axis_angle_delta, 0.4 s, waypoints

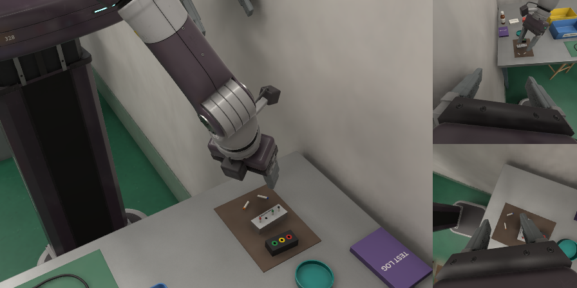R 452 155 899, -17 39 -91, 91 41 0, 64. L 212 289 1058, 78 -8 -63, -27 -94 -22, 94. Camera 886 -244 1470, -61 45 -65, 62 79 -3

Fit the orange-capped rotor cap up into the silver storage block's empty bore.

right position: -0.1 0.3 -0.4; rotation: 0.97 0.22 -0.10 0.3
left position: 0.0 0.0 0.0; rotation: 0.43 -0.88 -0.18 0.1
